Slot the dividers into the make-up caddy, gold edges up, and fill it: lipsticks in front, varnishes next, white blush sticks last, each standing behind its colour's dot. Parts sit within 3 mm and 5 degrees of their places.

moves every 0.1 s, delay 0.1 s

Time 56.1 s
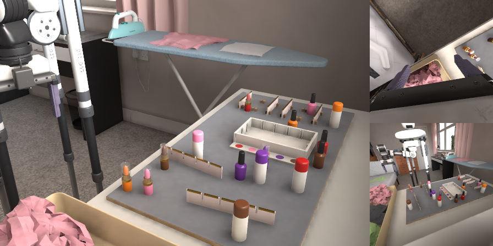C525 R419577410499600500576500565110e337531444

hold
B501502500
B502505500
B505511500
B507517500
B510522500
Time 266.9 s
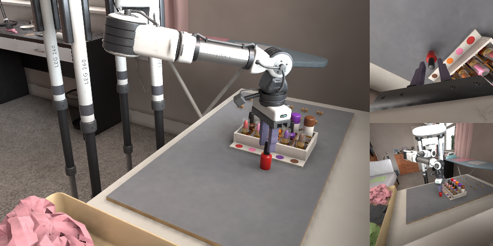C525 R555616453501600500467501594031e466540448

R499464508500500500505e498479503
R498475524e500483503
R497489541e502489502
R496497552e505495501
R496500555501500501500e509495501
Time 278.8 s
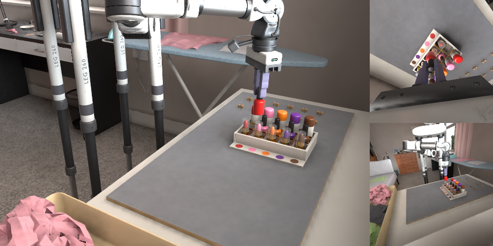C525 R552588483500600499467501594016e468522452

R496505544501500501500e518497503
R497508526e511500501
R499510509
R500507500
hold
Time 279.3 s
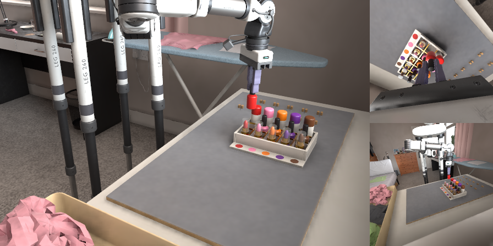C525 R551592498499600500467500594016e474521453

hold
hold
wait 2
R501509500500500499500
R502521500
R501534500
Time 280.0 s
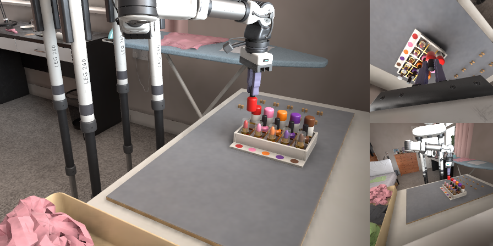C525 R551594498500600500467500594016e475522453

R501542500e507520496
R500541499e506518497
R500533499e505514498
R500520500
R500509500501500500510
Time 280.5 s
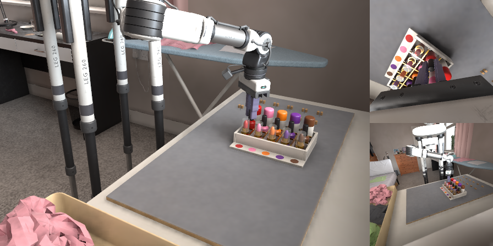C525 R552614498500600500467500594016e478531451

R500503500501500500508
hold
hold
hold
hold
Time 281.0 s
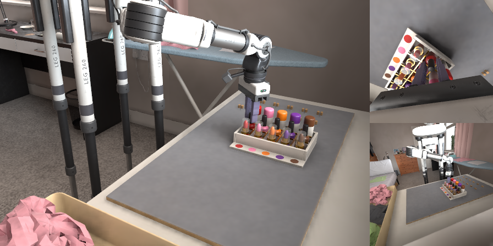C525 R552616498500600501467499594024e478533451

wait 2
R500491500
R500480500
R500467500
R502458500500500500531e495477504
R505454498e497474506
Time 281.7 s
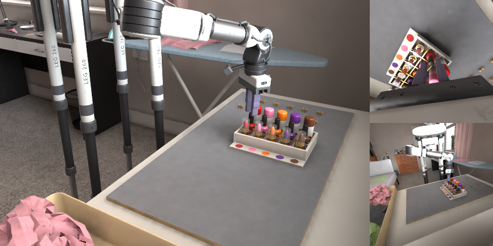C525 R552608498500600501467499594024e477530451

R509455495
R517459492
R526464489
R534472485499500500500e521491507
R537480483e525494508
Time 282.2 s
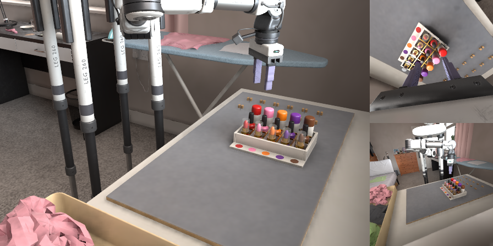C525 R559585495500600501467499595055e478520454

R532489485e524498507
R525494489e518500505
R514498494
hold
hold
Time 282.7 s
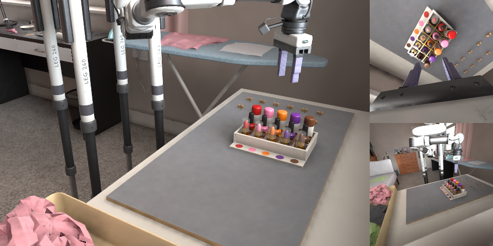C525 R573579489500600500467500594055e489518457

hold
hold
hold
hold
hold
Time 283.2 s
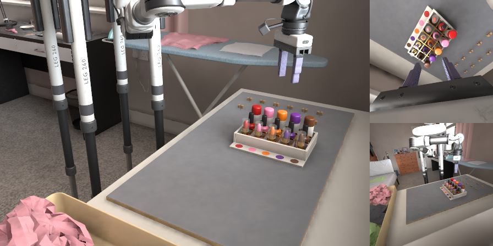C525 R573579489500600500467500595055e489518457

hold
hold
hold
hold
hold
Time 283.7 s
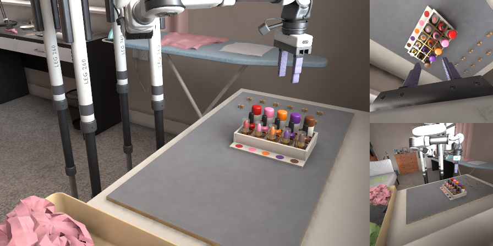C525 R573579489500600500467500595055e489518457

done
